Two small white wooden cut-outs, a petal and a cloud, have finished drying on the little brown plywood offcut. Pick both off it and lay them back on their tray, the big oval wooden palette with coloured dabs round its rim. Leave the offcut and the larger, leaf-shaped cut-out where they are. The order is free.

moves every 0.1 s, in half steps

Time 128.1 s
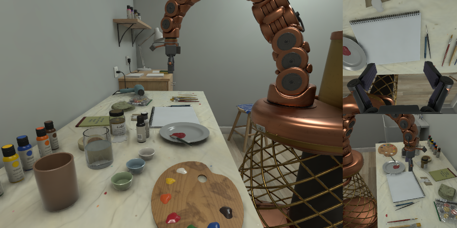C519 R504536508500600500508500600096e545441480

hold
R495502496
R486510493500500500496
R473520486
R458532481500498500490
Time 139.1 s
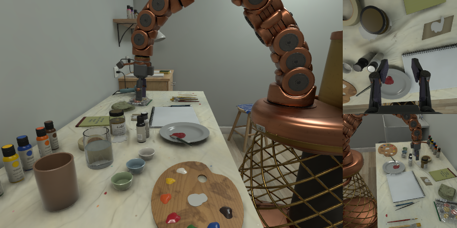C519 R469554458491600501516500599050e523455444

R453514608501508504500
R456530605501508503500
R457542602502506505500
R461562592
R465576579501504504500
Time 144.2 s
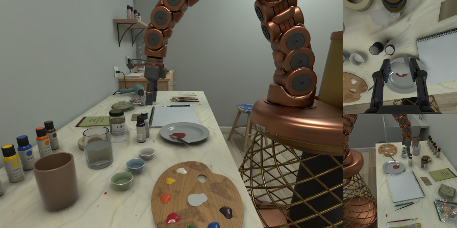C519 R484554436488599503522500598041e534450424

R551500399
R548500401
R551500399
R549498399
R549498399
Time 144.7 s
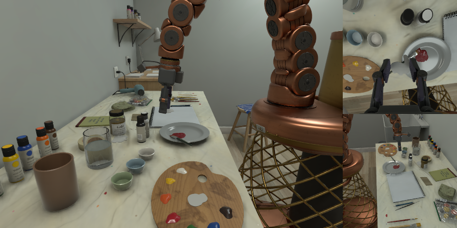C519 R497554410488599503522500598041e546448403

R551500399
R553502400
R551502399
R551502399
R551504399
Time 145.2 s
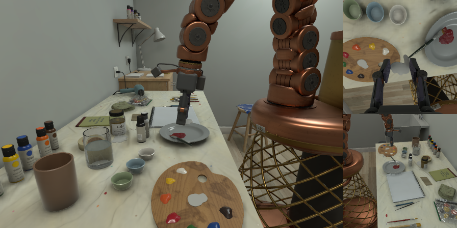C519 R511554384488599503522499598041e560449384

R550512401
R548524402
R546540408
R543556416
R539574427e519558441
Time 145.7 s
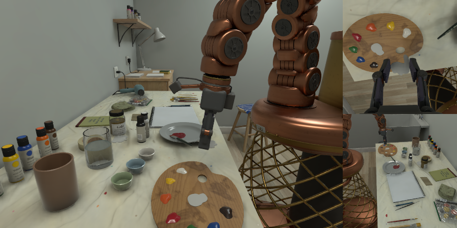C519 R523562360488599503522499598041e571457367

R532584439
R522584457
R515578471
R509558482
R504540489
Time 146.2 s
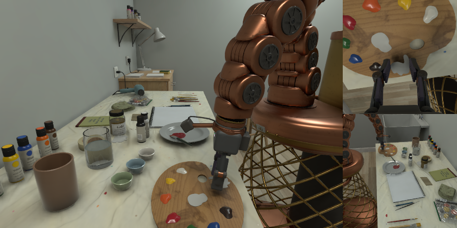C519 R528582350488599503522500598041e570471357

R504526495
R501518498
R500510500
R497506501
R499504502
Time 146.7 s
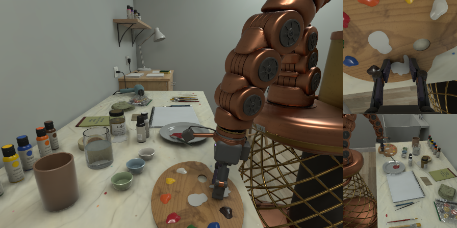C519 R528586349488599503522500598041e569474356

hold
R500500500
hold
hold
R500500500500500500510
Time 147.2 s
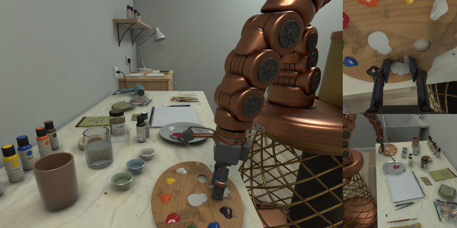C519 R528587349488599503522500598041e569474356

hold
hold
hold
R500494500
R500484500
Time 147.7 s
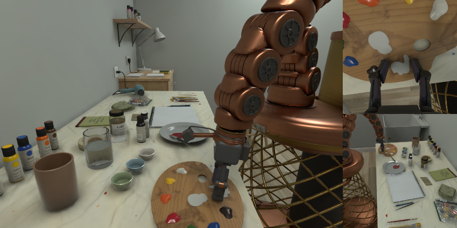C519 R528586349488599503522500598052e569474356

R501468503500500500508
R503450503
R508434507500500500519
R515422512
R518420515500500500517
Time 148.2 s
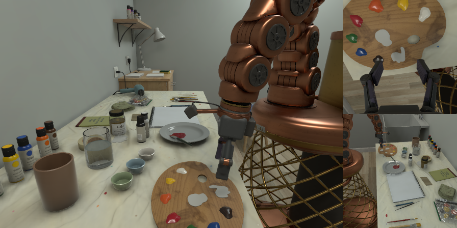C519 R530570351488599502522501598073e575464360

R519428518
R517448517503502499521
R513464511
R508480507
hold
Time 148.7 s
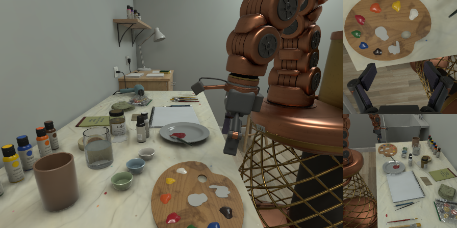C519 R534559354488599503522500597096e583455364

hold
hold
R500498500
hold
hold
hold
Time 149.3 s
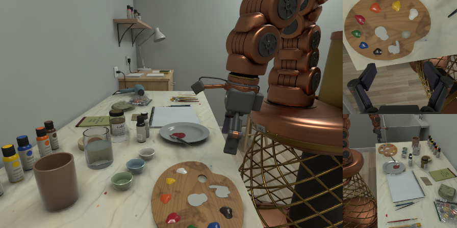C519 R534559354488599503522500597096e583455364

hold
hold
hold
hold
hold
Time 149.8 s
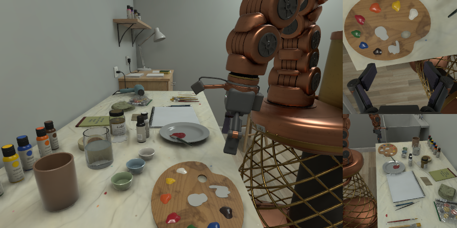C519 R534559354488599503522500597096e583455364

hold
hold
hold
hold
hold
hold
hold
hold
hold
hold
hold
hold
hold
hold
R500500500
done
